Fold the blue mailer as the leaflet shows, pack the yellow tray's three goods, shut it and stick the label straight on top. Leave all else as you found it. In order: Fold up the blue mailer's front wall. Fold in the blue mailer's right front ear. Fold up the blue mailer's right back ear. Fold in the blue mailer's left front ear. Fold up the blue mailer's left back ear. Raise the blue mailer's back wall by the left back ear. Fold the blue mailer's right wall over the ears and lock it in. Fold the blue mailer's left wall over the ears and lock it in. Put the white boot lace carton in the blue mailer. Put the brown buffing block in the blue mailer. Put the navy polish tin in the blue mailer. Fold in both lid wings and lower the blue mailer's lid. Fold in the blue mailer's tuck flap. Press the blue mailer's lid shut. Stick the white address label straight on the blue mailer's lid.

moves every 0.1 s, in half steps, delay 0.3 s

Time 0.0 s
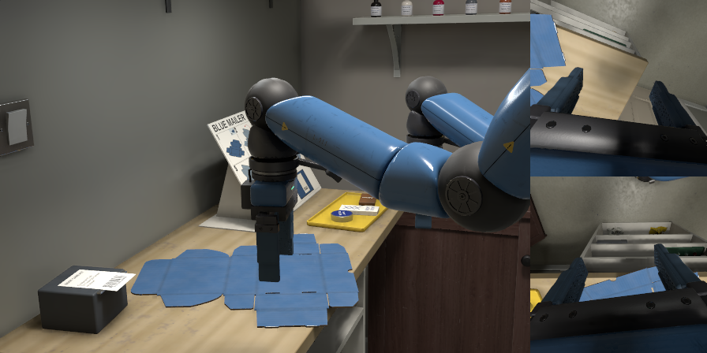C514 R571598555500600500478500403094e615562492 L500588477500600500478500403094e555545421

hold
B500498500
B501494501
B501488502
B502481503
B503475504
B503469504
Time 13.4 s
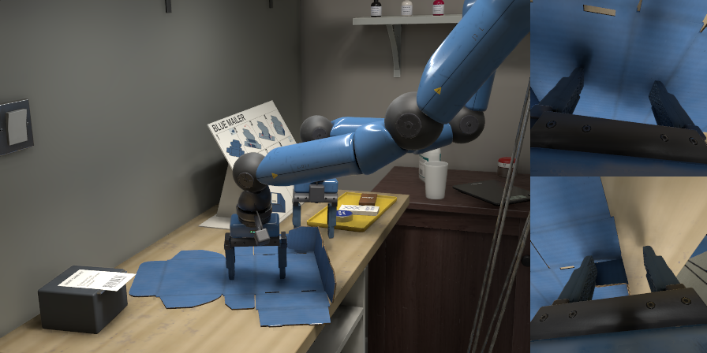C514 R522623604497600494600503501066e602561613 L491630569500598520400500503092e559546528

R495504488496500498471
hold
R496502500500500500509
hold
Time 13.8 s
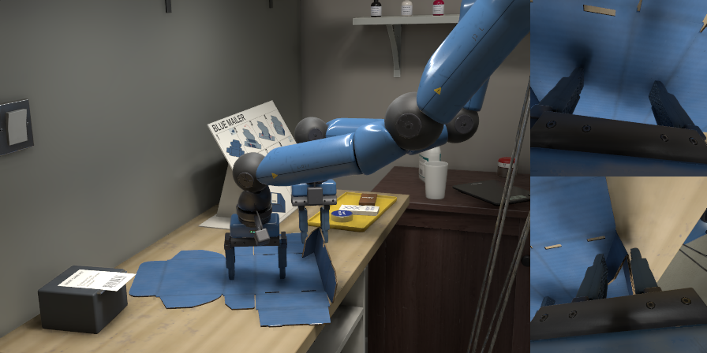C514 R522622595500599488600500502013e600561612 L491630569500598521400500503092e559546528

hold
hold
R495502502500500500533
R493484505
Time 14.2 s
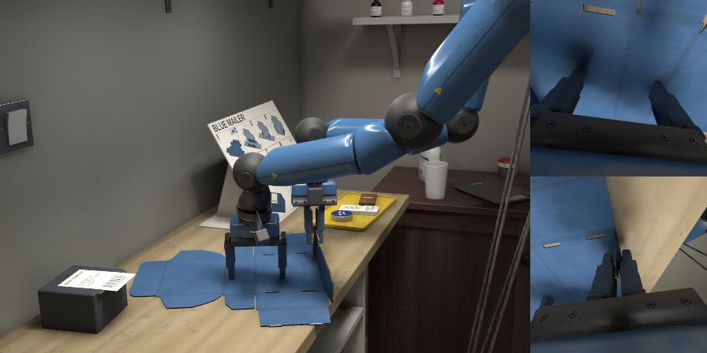C514 R522622595500599488600500502017e601561612 L491630569500598520400500503092e559546528

R489460508499502497500
R467448514500528496500
R443448521502560492500
R423470528501578489500
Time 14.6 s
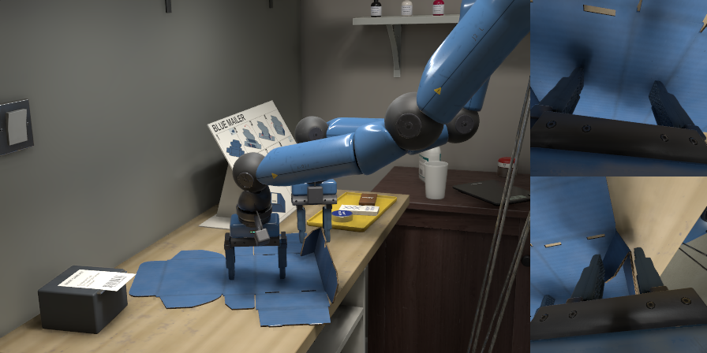C514 R522619596500599488600500501056e600561613 L491630569500598521400500503092e559546528

R411500533501582489500
R406518538502582492500
R406524538502580492500
R414538533502578492500
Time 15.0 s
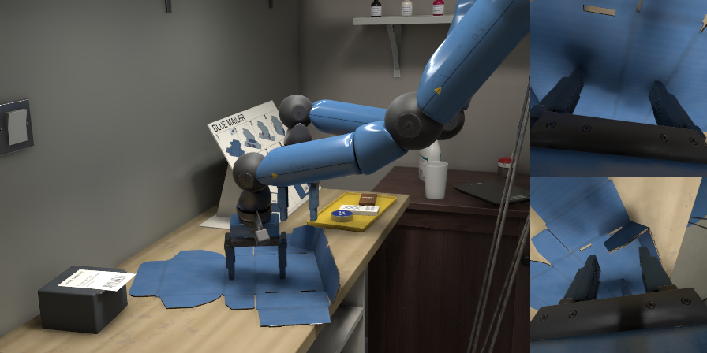C514 R510611601500599488590495457056e586557613 L491630569500598521400500503092e559546528

R423556524502578492500
R439558516502574492500
R452548512501568494500
R463540509501556494500
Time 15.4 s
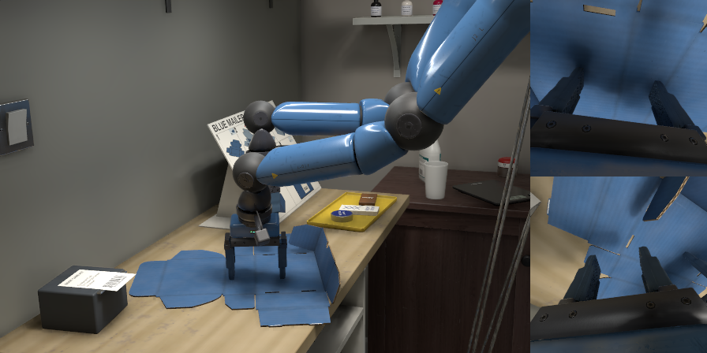C514 R489619609500599490542491410056e567547615 L491630569500598520400500503092e559546528

R477524504502532496500
R490510501
R496506500500502500500
R496504500
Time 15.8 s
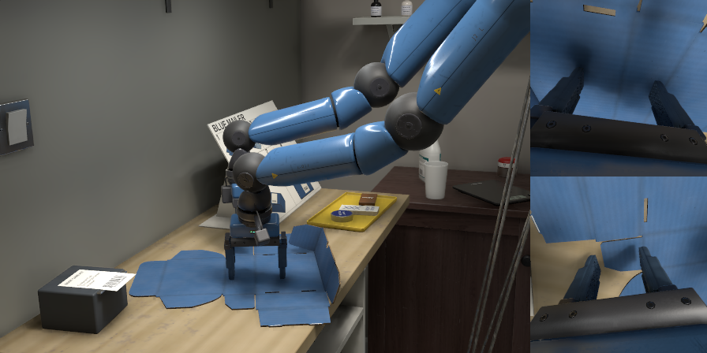C514 R482626611501600491502491400056e554537616 L491630569500598520400500503092e559546528

hold
hold
hold
R497504501
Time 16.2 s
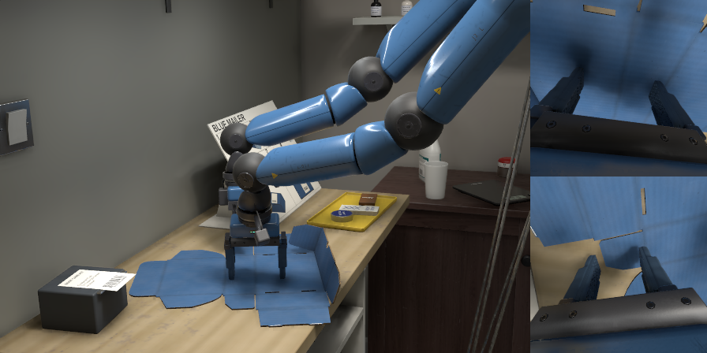C514 R482627611500600491501491400056e555537615 L491630569500598520400500503092e559546528

R497506501
hold
hold
hold
R494520499
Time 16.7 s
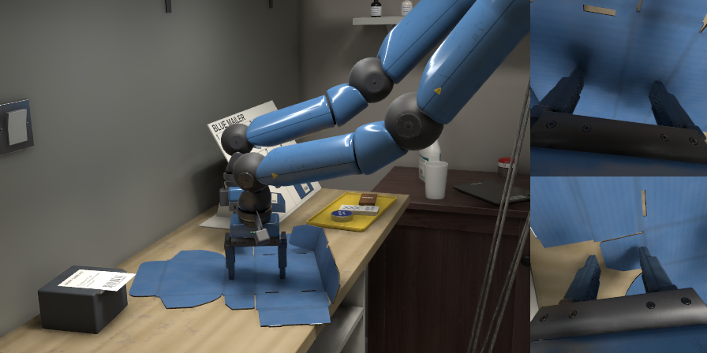C514 R482627611500600491501491400056e555538616 L491630569500598520400500503092e559546528

R493532496
R495524488
R496510482
R497504485
R496496491496498500500
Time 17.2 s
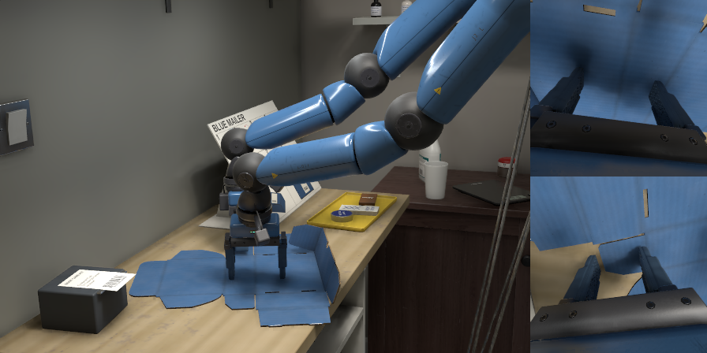C514 R482630611500600491501491400057e551533615 L491630569500598520400500503092e559545528

R496486491493500501500
R497478489492500502500
R497474485490500501500
R497472480488500500500
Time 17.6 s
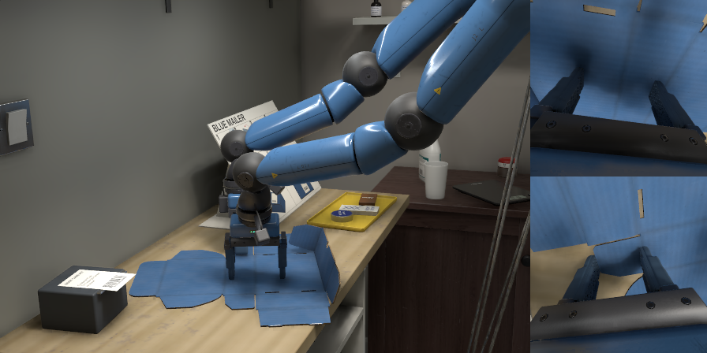C514 R482629609500600490501490400057e553536615 L491630569500598520400500503092e559546528

R497470473488500500500
R498470467488500500500
R498474458489500503500
R497482451492500502487
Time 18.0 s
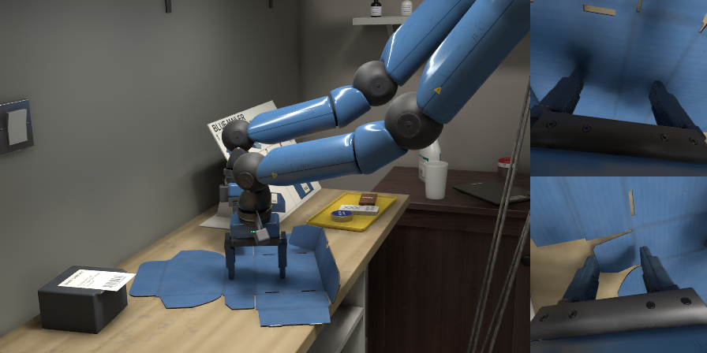C514 R482621607498599485501485401058e559541615 L491630569500598520400500503092e559545528

R498494449492500502500
R497506451492500502477
R498522453490500501500
R497532460492500502500
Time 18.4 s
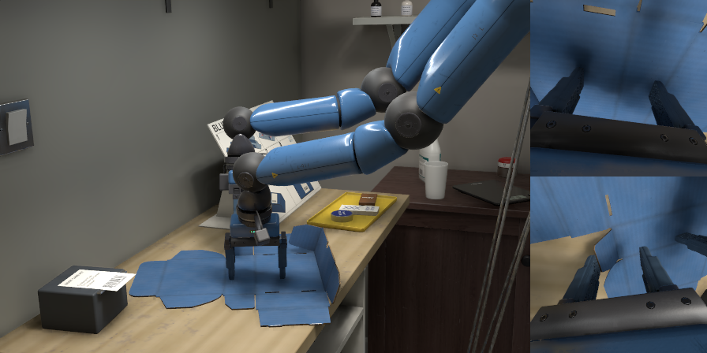C514 R482615600497598481502481402056e562543613 L491630569500598520400500503092e558545528

R496540466494500503500
R497548473494500503500
R495548479
R495542484498500504500
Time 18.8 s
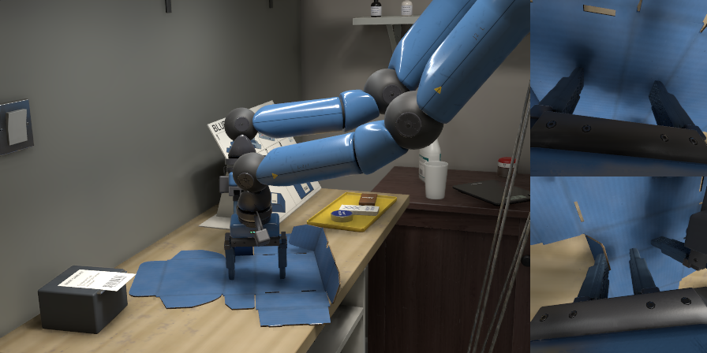C514 R482618589495597476502476403034e562544610 L491630569500598521400500503092e558545528

R497540489500502504500
R497532496 L511530497
R497488510 L511506492
R500446521 L511474488
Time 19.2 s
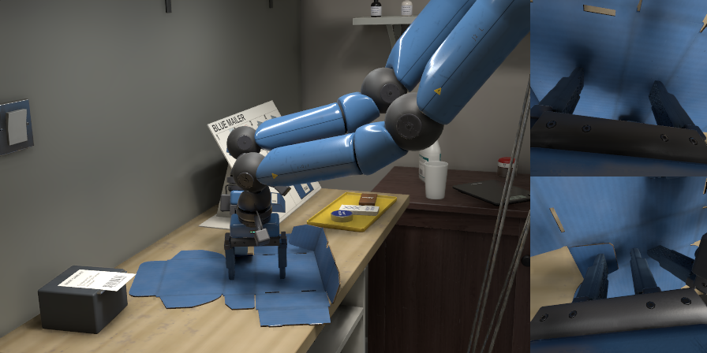C514 R482626586492596474502474403033e561542608 L491630569500598520400500503092e559546528

R511432517500486504540 L512444474499500502472
R530448500501458510540 L527424451496498503500
R543466487503440511540 L550428434494498503500
R548472483505432512540 L568442430491498504500
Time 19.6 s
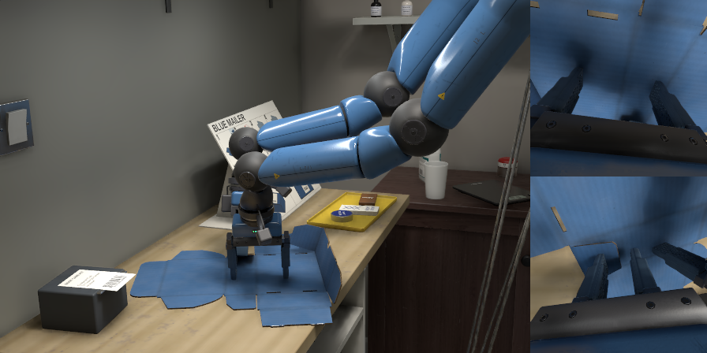C514 R482620588492596474503474403034e566547610 L492626568501598520400500503094e565550525

R544480483506430515536 L586462435489498503500
R542494482504430514500 L600482443489498503500
R541508479505430512500 L608496452490496501500
R539524478504430514500 L614500455490496501500
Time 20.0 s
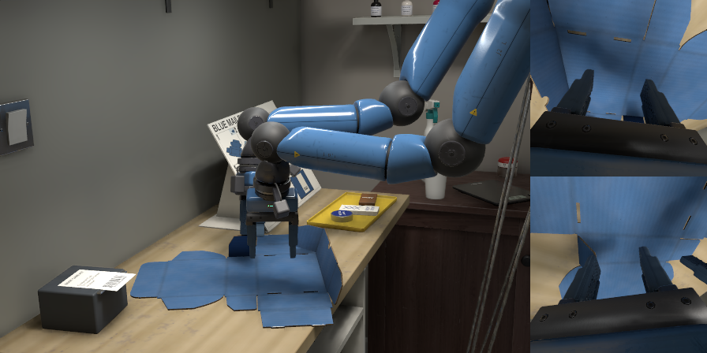C514 R492612585495597474554481418077e574551609 L506611552497599514400497501066e583558516

R534532480504430514500 L615504453489498503500
R530536478504430514500 L612510454491498504500
R528538479504432514500 L592532461492498502500
R528540479505440512500 L549574477490498501500
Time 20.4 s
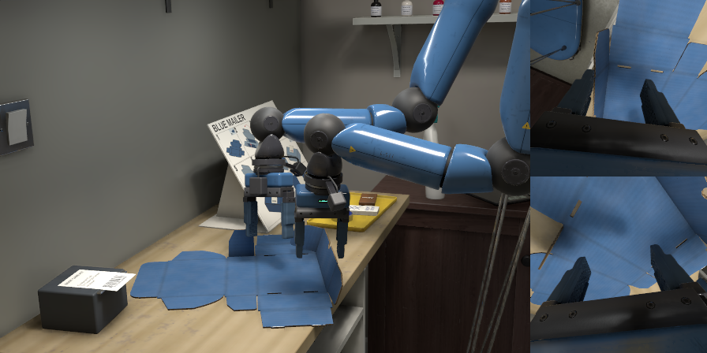C514 R500616581498597476586489451085e580554608 L527610543495600508400495500066e607562507

R523542483504456509500 L514590492492498502500
R509544491 L501554498
R501542498500496500500
R498534499
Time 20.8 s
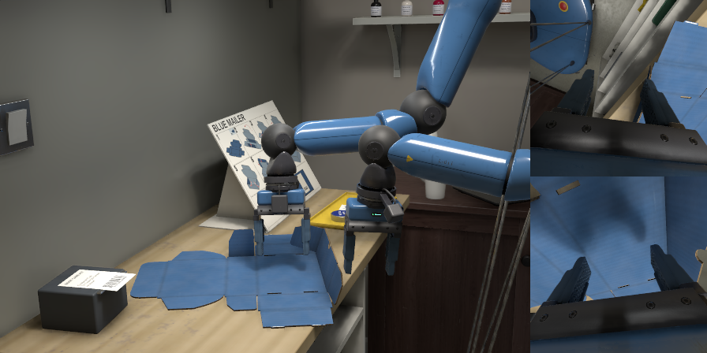C514 R506624576500598479600499497085e583555606 L543622535492600501400492498066e620561501

R501528498
R503530499500500500500
hold
hold
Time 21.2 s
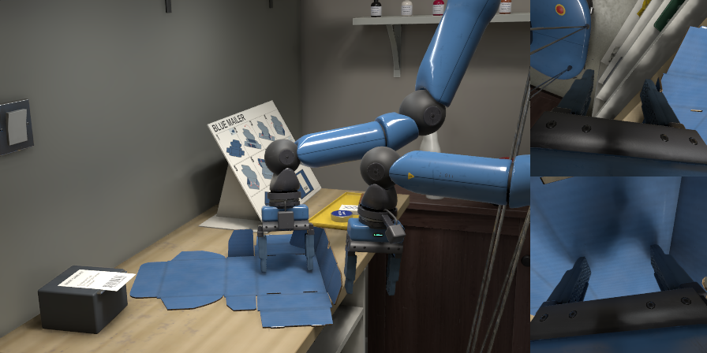C514 R506630575500598479600500502084e581554606 L543625536491600500400491498066e620561501

hold
hold
L493502501
L489502499
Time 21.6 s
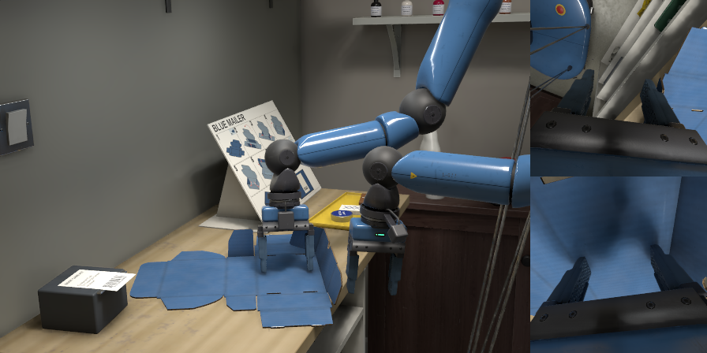C514 R506630575500598480600500502084e581554606 L543625535491600500400491498066e620561501

L491502500
hold
hold
L454498493
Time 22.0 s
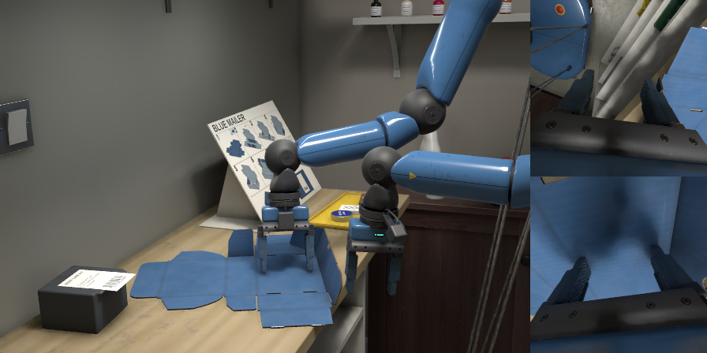C514 R506630575500598480600500502084e581554605 L543625535491600500400491498066e619561502

L414496490
L416496508
L436496529499498497500
L455492544505498496500
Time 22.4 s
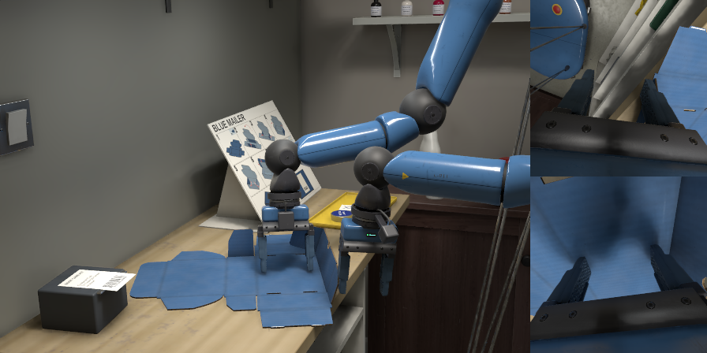C514 R506630575500598480600500502084e580554605 L534625534491600500400491498066e613562505

L468490551508500493468
L481492551510502490500
L491496550513500489500
L494502549513500493500
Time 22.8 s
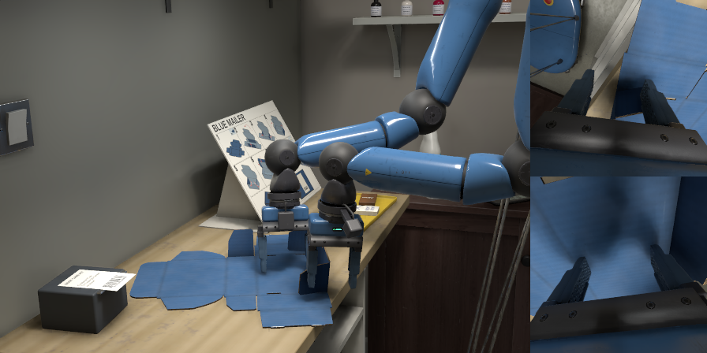C514 R506630575500598480600500502084e581554605 L524623543494600503400494497066e600562510

L492502548511500497500
L494502528505500498460
L492502510
hold
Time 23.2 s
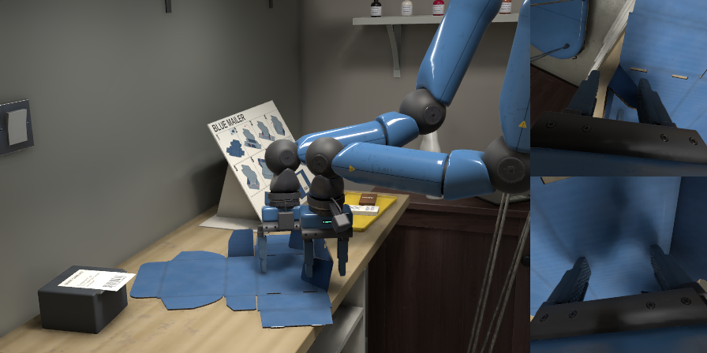C514 R506630575500598480600500502084e581554605 L524622555500599511400500497032e595561513

L496504500500500500497
hold
L496504500501500498511
hold
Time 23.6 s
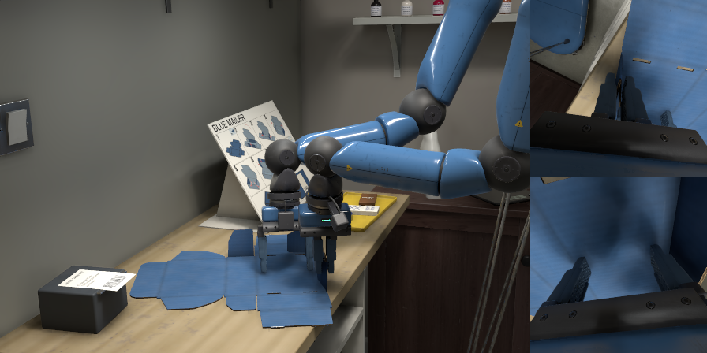C514 R506630575500598480600500502084e581554605 L524622555499599512400499497011e595561513

hold
hold
hold
hold
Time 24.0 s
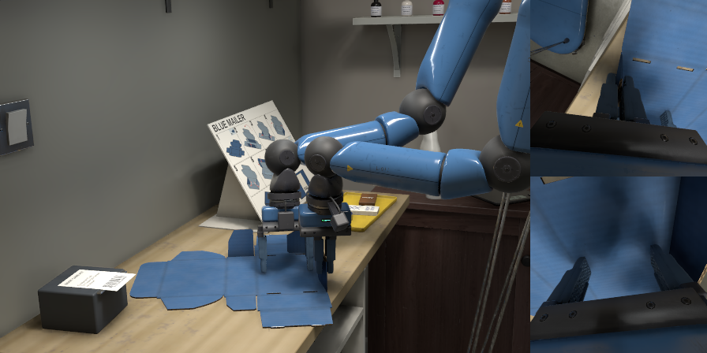C514 R506630575500598480600500502084e581554605 L524622555499599512400500497021e595561513

L494498499500500500534
L491478495
L486456492501496498500
L466448483500466496500
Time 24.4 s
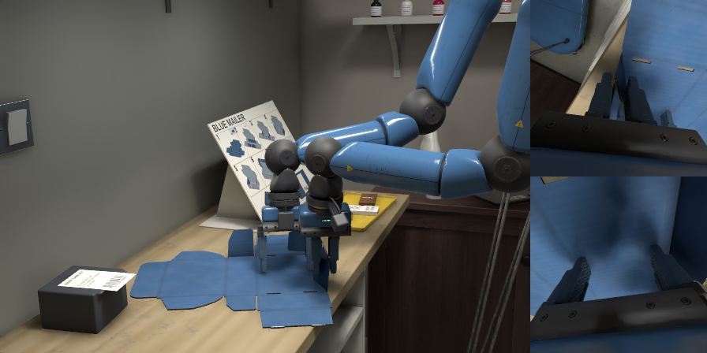C514 R506630575500598480600500502084e581554605 L524622555499599512400500497036e595561513

L441452474498434492500
L421476466499422490500
L411504458499420490500
L408518456499418490500
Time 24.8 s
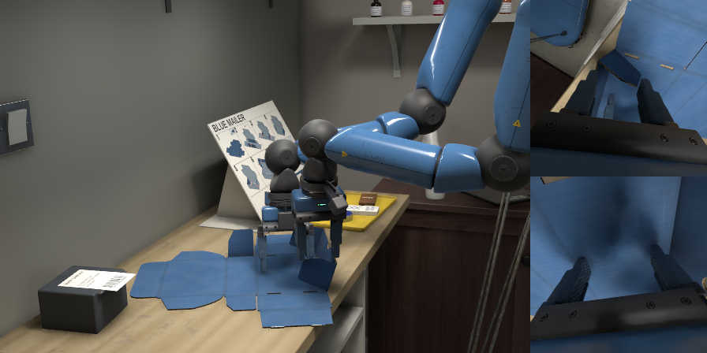C514 R506630575500598480600500502084e581554605 L517611551499599512404502472056e590561514

L409526457499418490500
L416544465499418493500
L426560473499420493500
L438562480498420492500
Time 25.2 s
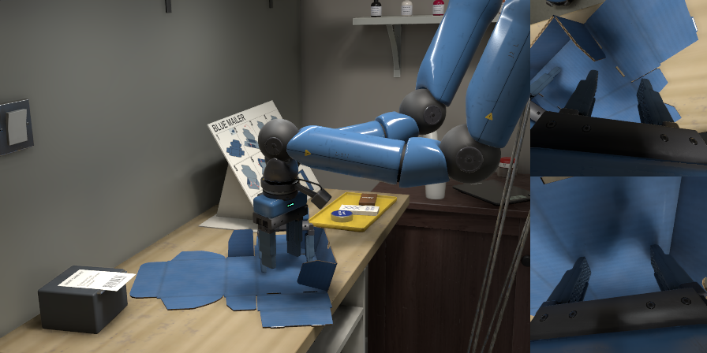C514 R506630575500598480600500502084e581554606 L496615541499599510445508417056e575556516

L450552484498424492500
L471532491500454496500
L488514498500484500500
hold
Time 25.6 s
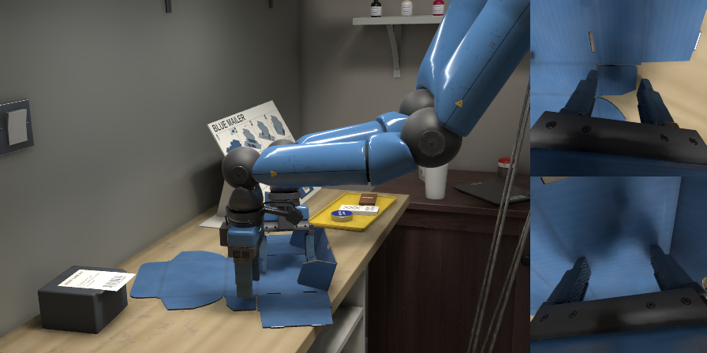C514 R506630575500598480600500502084e581554606 L484626537500600509500509400056e560549517

hold
hold
hold
hold
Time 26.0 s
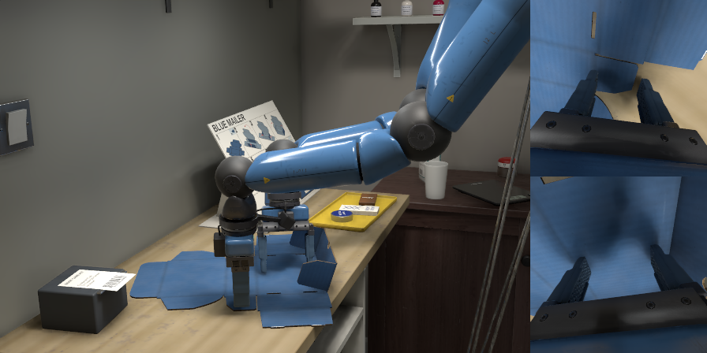C514 R506630575500598480600500502084e581554605 L484627537499600509503509400056e559548517

L496506500
hold
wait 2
L496520500
L495534502
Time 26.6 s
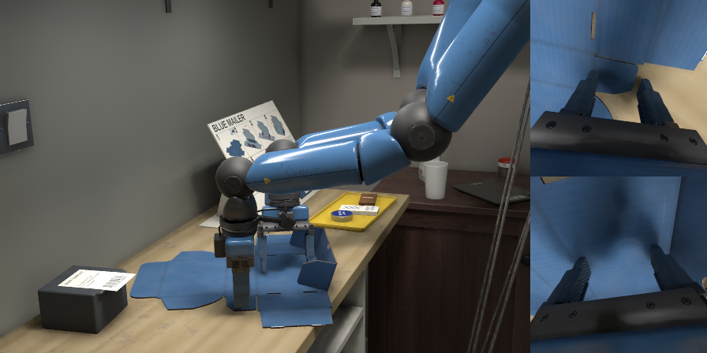C514 R506630575500598480600500502084e581554605 L484627537499600509502509400056e559548517

L494526511
L494510519
L495504518
L493498512504500500500
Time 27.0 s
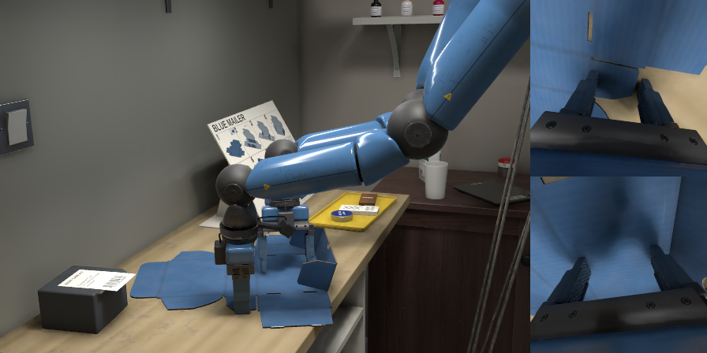C514 R506630575500598480600500502084e581554605 L484630538499600508503508400058e557547518

L494486511507500499500
L494476511509500500500
L494472515511500501500
L494472519512500502500
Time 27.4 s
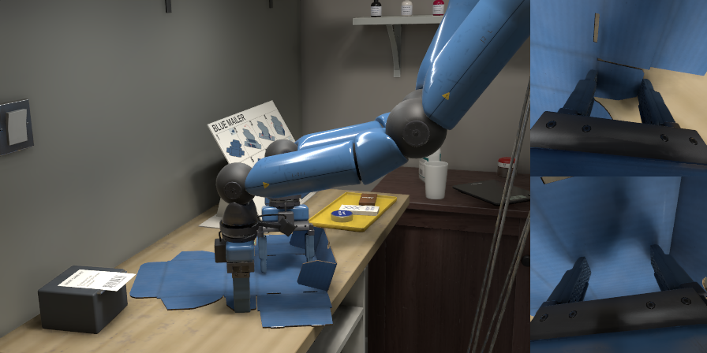C514 R506630575500598481600500502084e581554605 L484628539499600510503510400058e558547518

L495470527512500502500
L492470535511500504500
L492474544510500503500
L493480551510500503486
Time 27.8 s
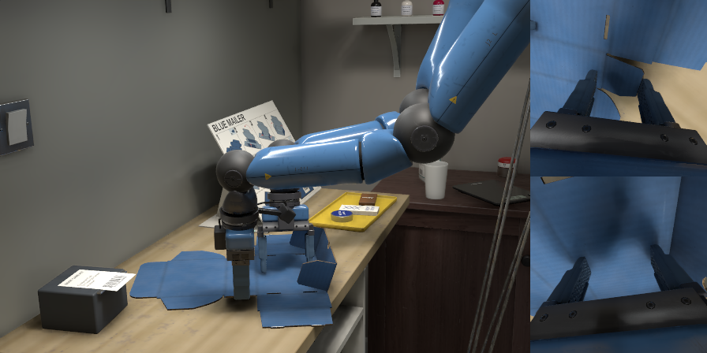C514 R506630575500598481600500502084e581554605 L484620542498599516503516401058e561549517

L492494552510500503500
L494508549509500505477
L492522548509500505500
L493536542508500502500
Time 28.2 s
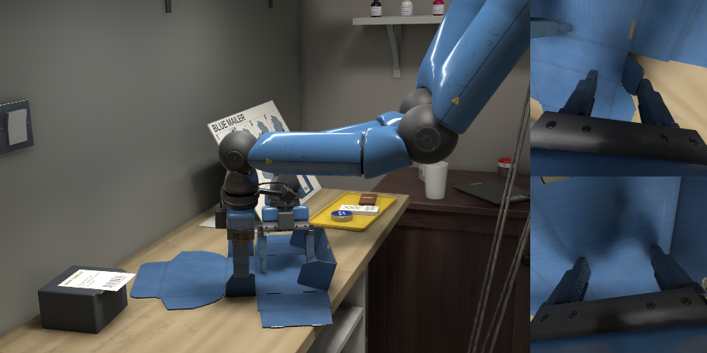C514 R506630575500598480600500502084e580554605 L484614551496598520503520402049e562549519

L493544533507500504500
L494550524505500503500
L493544521505500503500
L493540517503500504500
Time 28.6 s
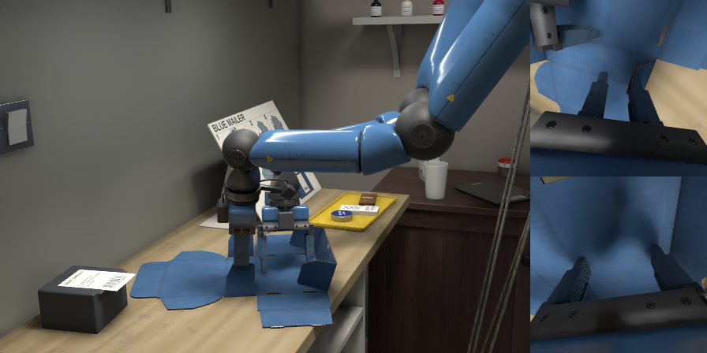C514 R506630575500598479600500502084e580554606 L484619559493597524503524403034e561549522

L496542511500500504500
L497532505
L499480490
L503436479500502500540
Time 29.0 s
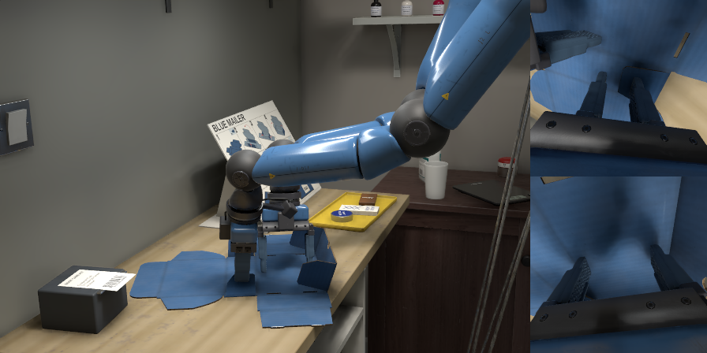C514 R506630575500598480600500502084e581554605 L483627563491596526502526403034e560547523

L502430476498522499540
L502454480496550500540
L498468483494566499540
L496474482494570499540
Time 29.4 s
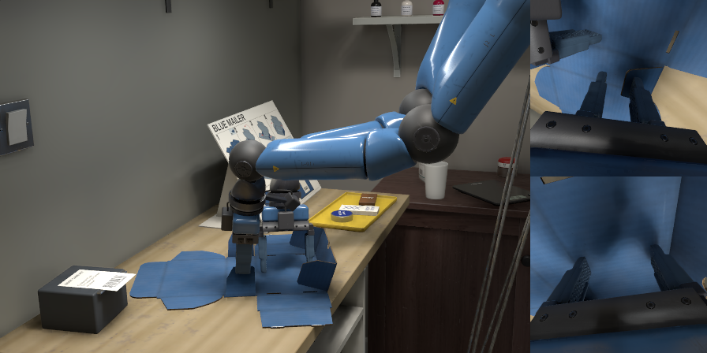C514 R506630575500598480600500502084e581554606 L484617559492596525495525403034e564550521

L498480478493570501540
L499484472493568501533
L501490469491568500500
L499496468491568500500
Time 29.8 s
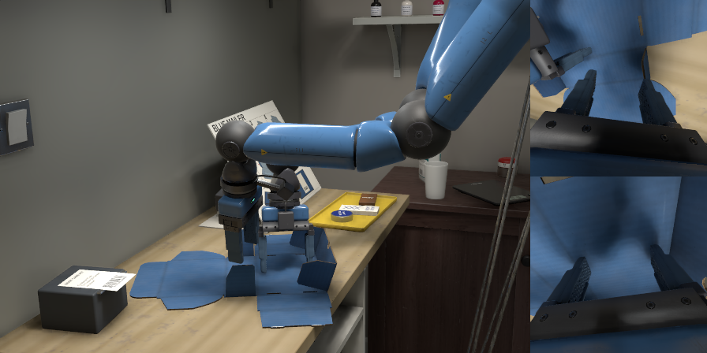C514 R506630575500598480600500502084e581554606 L485610555503598521447520417074e559547521

L498508470492570498500
L497516473493570501500
L496524482493568501500
L497534494493566501500
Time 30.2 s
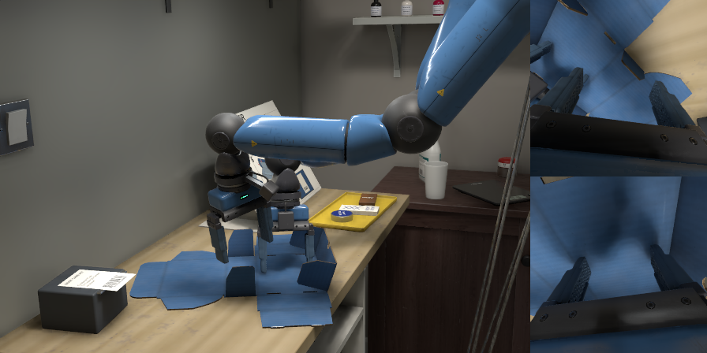C514 R506630575500598480600500502084e581554605 L486609548512599511413516454094e555545521

L496546500496544500500
L495558502498516499500
L496544500
L494518499500500500500
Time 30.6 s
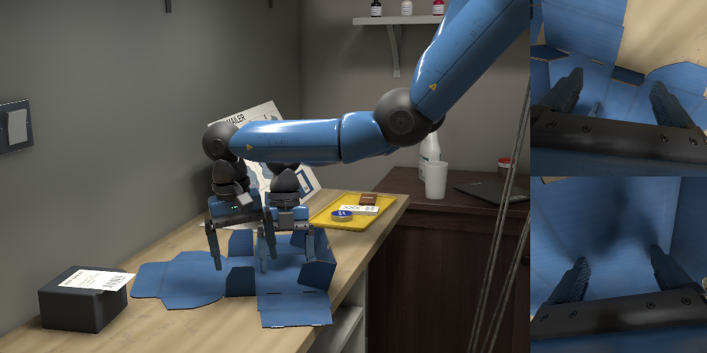C514 R506630575500598480600500502084e581554605 L486616546514599501401514496094e552542523

hold
hold
L506504501
L517502502
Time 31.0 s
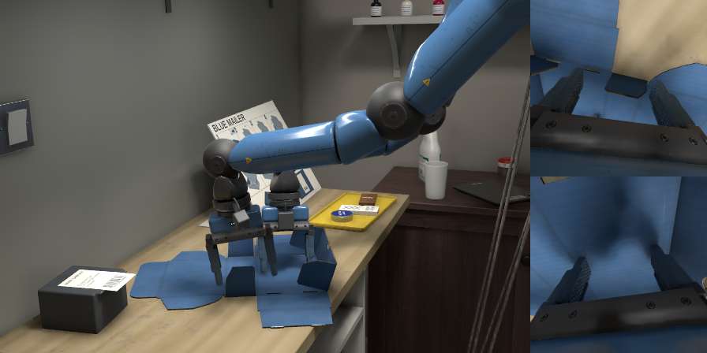C514 R506630575500598480600500502084e581554605 L486621546514599500401514498094e551541524

L520496502
L518488501
L522486501
L529488502
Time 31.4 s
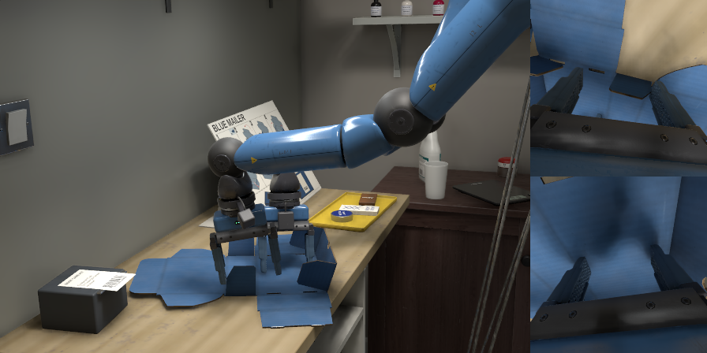C514 R506630575500598480600500502084e581554606 L489620546513599500401513498094e555544523

L536490501
L540494502
L543498501
L546504500
